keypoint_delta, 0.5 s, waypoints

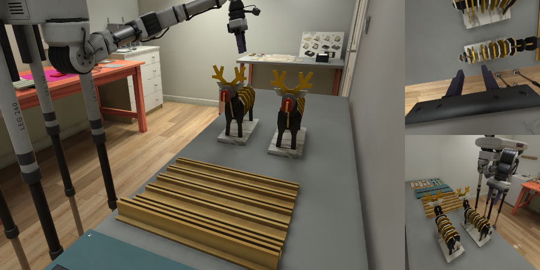R 166 150 1197, 19 98 -8, -37 0 -93, 40. Base. Camera 493, -1 41 91, 100 2 0

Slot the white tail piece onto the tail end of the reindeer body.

R497492494498501496498499496 B500500500
